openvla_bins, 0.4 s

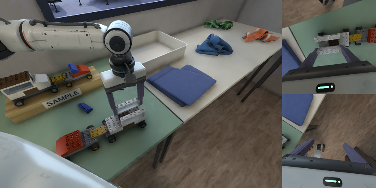R 442 -41 255, 0 69 73, 90 32 -30, 128. L -51 46 482, 0 69 72, -89 34 -32, 95. Base. Head 24 46. Camera 465, 0 -69 -73

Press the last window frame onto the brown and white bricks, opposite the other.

128 128 128 128 128 128 255 128 132 132 128 128 128 166 128 128 128 128 128
